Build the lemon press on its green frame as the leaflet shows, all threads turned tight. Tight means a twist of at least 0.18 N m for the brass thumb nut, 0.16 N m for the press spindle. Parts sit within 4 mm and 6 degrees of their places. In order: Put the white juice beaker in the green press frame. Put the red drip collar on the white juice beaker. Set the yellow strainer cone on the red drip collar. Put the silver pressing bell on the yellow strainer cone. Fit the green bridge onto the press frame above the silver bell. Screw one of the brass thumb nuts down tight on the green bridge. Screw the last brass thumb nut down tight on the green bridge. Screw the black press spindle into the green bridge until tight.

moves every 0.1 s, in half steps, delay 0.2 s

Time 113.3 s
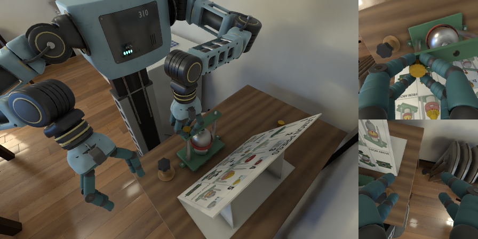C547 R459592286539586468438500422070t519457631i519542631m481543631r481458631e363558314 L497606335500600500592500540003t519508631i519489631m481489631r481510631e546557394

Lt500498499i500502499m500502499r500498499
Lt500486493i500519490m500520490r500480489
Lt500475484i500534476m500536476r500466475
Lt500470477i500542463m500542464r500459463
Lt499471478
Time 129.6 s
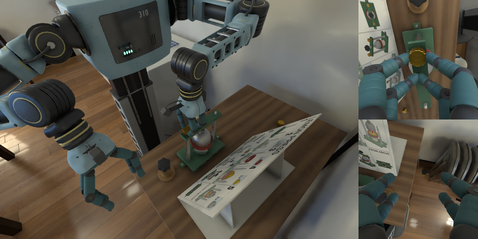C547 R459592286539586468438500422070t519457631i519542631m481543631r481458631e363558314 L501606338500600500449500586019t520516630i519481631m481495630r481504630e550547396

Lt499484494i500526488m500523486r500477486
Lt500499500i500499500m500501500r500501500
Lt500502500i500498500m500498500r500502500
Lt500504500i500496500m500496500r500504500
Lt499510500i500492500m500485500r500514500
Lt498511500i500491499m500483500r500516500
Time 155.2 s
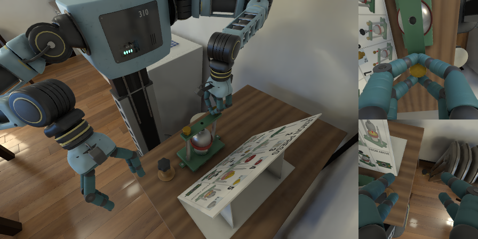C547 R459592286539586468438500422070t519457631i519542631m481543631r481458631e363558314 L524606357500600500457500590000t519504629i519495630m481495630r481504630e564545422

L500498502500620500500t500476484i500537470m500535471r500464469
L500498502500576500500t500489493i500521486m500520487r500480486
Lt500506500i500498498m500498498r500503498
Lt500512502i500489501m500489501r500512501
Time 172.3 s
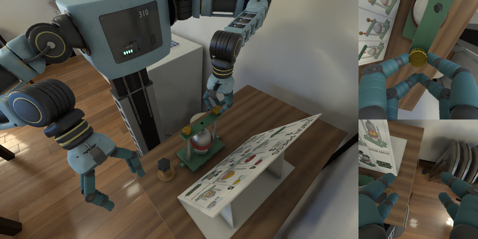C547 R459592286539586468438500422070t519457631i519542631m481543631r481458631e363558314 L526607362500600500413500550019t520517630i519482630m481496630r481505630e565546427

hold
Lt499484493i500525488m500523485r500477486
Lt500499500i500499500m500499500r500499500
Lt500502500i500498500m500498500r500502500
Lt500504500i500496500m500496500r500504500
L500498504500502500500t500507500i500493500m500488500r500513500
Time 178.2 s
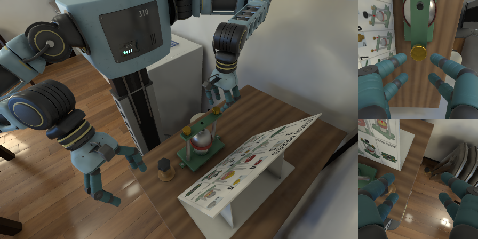C547 R460594289540589478452499412070t519457631i519542631m481543631r481458631e365560313 L528600360500600499435500576034t518525630i519475631m481475631r481525631e565542428

R524522555503420522500i500498500m500498500r500502500 L561498516477432515500
R524522555499422524500t500501500i500499500m500499500r500501500 L565514516476426513500
R524522555497422524500m500499500 L566524514474424511500
R524524555495422522500t500505500i500493500m500493500r500507500 L564528514472424509500
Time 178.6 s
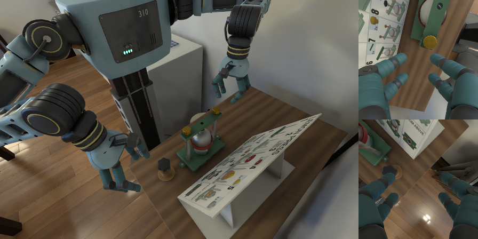C547 R464598298535594497493499400069t519458631i519542631m481542631r481458631e372566310 L535594362494599490416500554034t518525630i519475631m481475631r481525631e566542439

R524526555493422522500t500501500i500499500m500499500r500501500 L564532514470426505500
R524528555491422522500t500505500i500493500m500493500r500507500 L561534516470426501500
R524530557489420520500t500500501i500501500m500501500r500499500e571504479 L561534516470426499500
R524534557487420518500t500499500e565492476 L558534514472428497500
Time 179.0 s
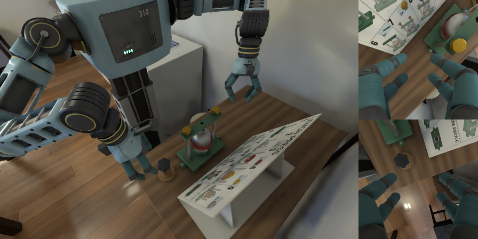C547 R468602307521598507537499407062t519460631i519538631m481538631r481462631e384572307 L546599363496596472401500514034t518525630i519475631m481475631r481525631e565544453

R522542557483422515500t500499500i500502500m500502500r500498500e561494482 L554532512474434495500e487504538
R518554551483428513500 L542526510478446493500
R516564547486436511500 L532516507484460493500
R511566532490454508500 L516510505490476496500
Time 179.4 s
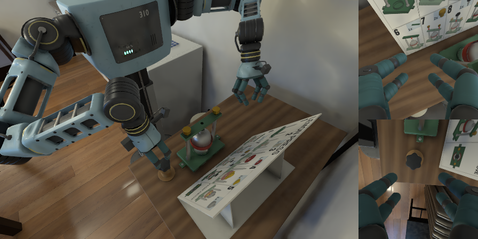C547 R472608316507600506574499432062t519460631i519539631m481539631r481461631e395572304 L557605365512590459404500473034t518525630i519475631m481475631r481525631e562546463

R505560520494472504500
R500540510
R498520504
R498506502
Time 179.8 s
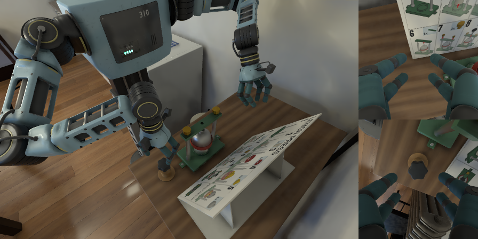C547 R474618322500600500590500457062t519461631i519539631m481539631r481461631e401575304 L561607365522587455410500456034t518525630i519475631m481475631r481525631e562546465

L498498502
hold
hold
hold
hold
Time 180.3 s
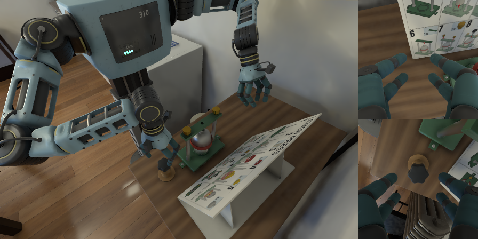C547 R474621322500600500591500459062t519461631i519539631m481539631r481461631e401576305 L561607366522587455410500456034t518525630i519475631m481475631r481525631e562547465

R498498498 L496498500
hold
hold
R496500500
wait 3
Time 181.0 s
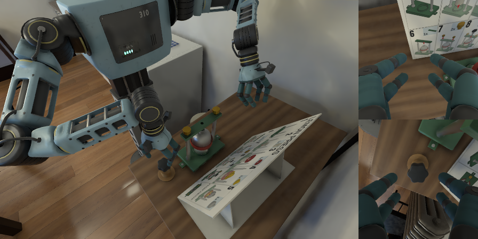C547 R474621322500600500591500459062t519461631i519539631m481539631r481461631e401576305 L561607365522587455410500456034t518525630i519475631m481475631r481525631e562547465

R498504502t500502500i500496500m500496500r500504500
R498510502t500507499i500489499m500489499r500511499
R498520502t500505500i500495500m500495500r500505500
R498530502t500505500i500495500m500495500r500505500
R498536502t500502500i500498500m500498500r500502500
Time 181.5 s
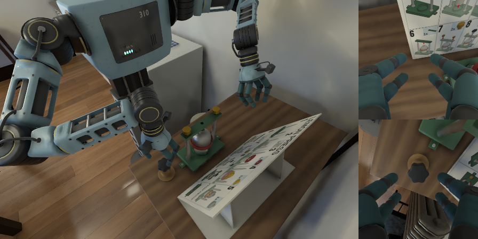C547 R474622322500600500591500459056t519463631i519535631m481535631r481465631e400576305 L561607365522587455410500456034t518525630i519475631m481475631r481525631e562547465

R498540502t500506500i500490499m500490499r500510499
R498542502t500502500i500497500m500497500r500503500
R498542502500502498500t500509499i500488498m500488498r500512498
R498542500t500501500i500503500m500503500r500497500
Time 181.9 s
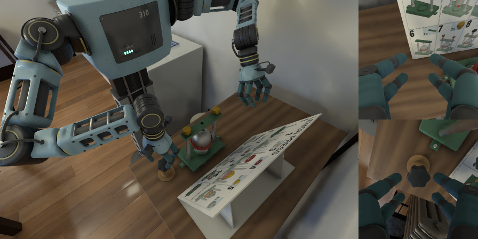C547 R474627322500600500591500459045t519468631i519529631m481529631r481471631e400577306 L561607365522587455410500456034t518525630i519475631m481475631r481525631e562547465

R498538500
R498530500i500506501m500506501r500494501
R498522502500500500500
R498512502
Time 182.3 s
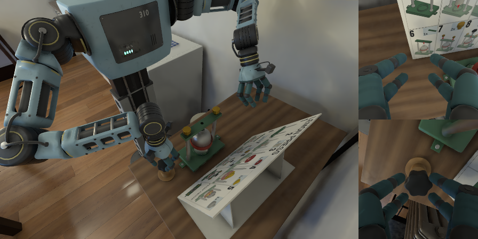C547 R474634322500600500591500458038t519472631i519526630m481526630r481474630e399579307 L561607365522587455410500456034t518525630i519475631m481475631r481525631e562547465

hold
hold
Rt500506500i500494500m500494500r500506500
Rt500512500i500488500m500488500r500512500
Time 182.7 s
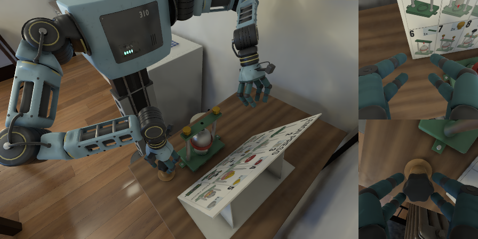C547 R474637322500600500591500458042t519471631i519529631m481529631r481471631e399580307 L561607365522587455410500456034t518525630i519475631m481475631r481525631e562547465

Rt500512500i500488500m500488500r500512500
Rt500502499i500497499m500497499r500503499
Rt500504498i500492497m500491497r500509497
Rt500509496i500483493m500482493r500517493
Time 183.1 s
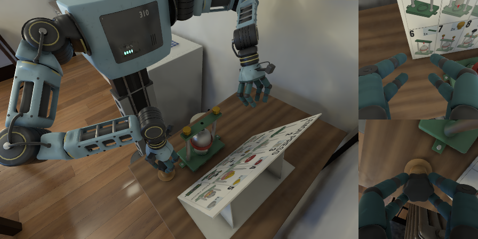C547 R474637322500600500591500458026t519480631i519522631m481523632r481478631e399580307 L561607365522587455410500456034t518525630i519475631m481475631r481525631e562547465

Rt500513496i500480492m500478492r500521492
Rt500512496m500479492r500521492
Ri500481493
Rm500479491r500522491
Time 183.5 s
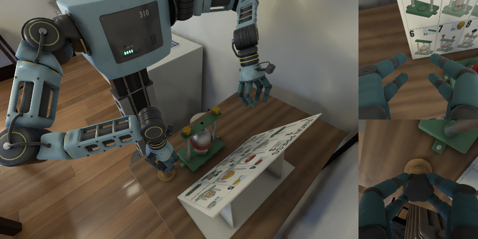C547 R474637322500600500591500458024t519480630i519520630m481521631r481479631e399580307 L561607365522587455410500456034t518525630i519475631m481475631r481525631e562547464

Rt500512495i500480492
Rm500478491
hold
R498496502t499512496
R498490502
R498480502
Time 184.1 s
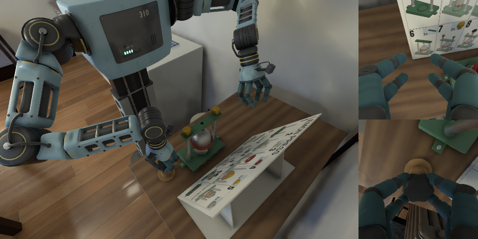C547 R474637322500600500591500458023t519481630i519520630m481520630r481479631e399580307 L561607365522587455410500456034t518525630i519475631m481475631r481525631e562547465

R498466500
R498452502
R498436502
R502418510500496500500
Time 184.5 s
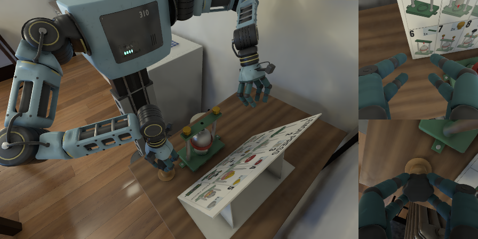C547 R474634322500600500591500458023t519481630i519520630m481521630r481479631e399579307 L561607365522587455410500456034t518525630i519475631m481475631r481525631e562547465

R505402522500488500500
R513392540500480500500e545464478
R520388557500472500500e563442470
R529388569500466502500e583422467
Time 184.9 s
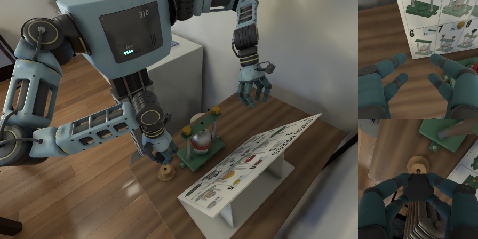C547 R475622323501600500592499460023t519481630i519520630m481520630r481479631e401576305 L561607365522587455410500456034t518525630i519475631m481475631r481525631e562547465

R541394578500462502500e599408472
R553400580500458502500e611398482
R567406579500456500500e614388494
R580414569500454500500e612384508
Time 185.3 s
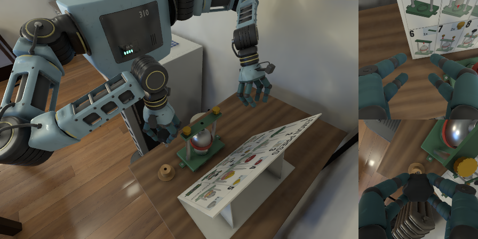C547 R479604333501600500597499476023t519481630i519520630m481520630r481479631e412565300 L561607365522587455410500456034t518525630i519475631m481475631r481525631e562546464

R594422555502452500500e609402524
R605434540502452500500
R613450524502452500500
R600472512500460498500
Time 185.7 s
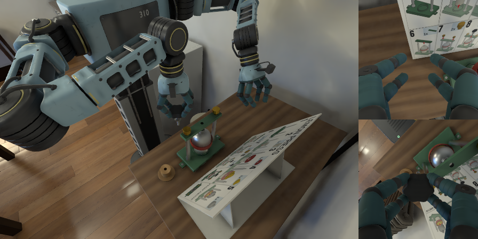C547 R492590344500600499600500502023t519481630i519520630m481521630r481479631e431548300 L561607365522587455410500456034t518525630i519475631m481475631r481525631e562546464

R570500503500472498500
R538514499
hold
hold
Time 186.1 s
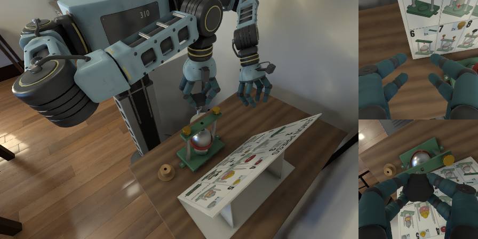C547 R509584347499600500597501525023t519481630i519520630m481520630r481479631e445542307 L561607366522587455410500456034t518525630i519475631m481475631r481525631e562547465

Ri501480492m501478491r501523490
hold
hold
R498504500
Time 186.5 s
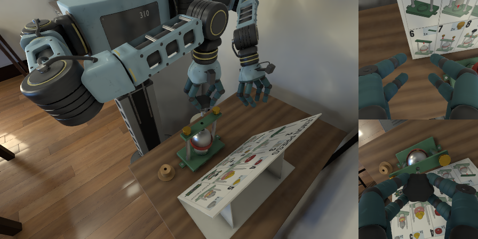C547 R511586347500600500596500527023t519481630i519520630m481521630r481479630e446543308 L561607365522587455410500456034t518525630i519475631m481475631r481525631e562547465

R496510500
R496522498500498500500
R496530498
R496534498
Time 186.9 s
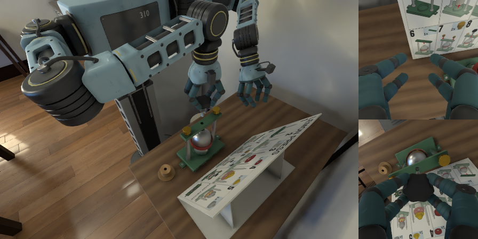C547 R511587347500600500596500527023t519481630i519520630m481521630r481479630e446543308 L561607366522587455410500456034t518525630i519475631m481475631r481525631e562547465

R496532498
R496526500
R496522500
R498518500
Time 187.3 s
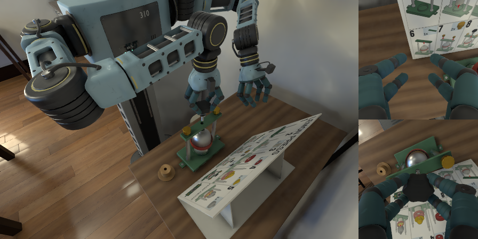C547 R511592346500600500596500528023t519481630i519520630m481521630r481479630e445546307 L561607365522587455410500456034t518525630i519475631m481475631r481525631e562547465

R498516500
R498512500
hold
R496504502
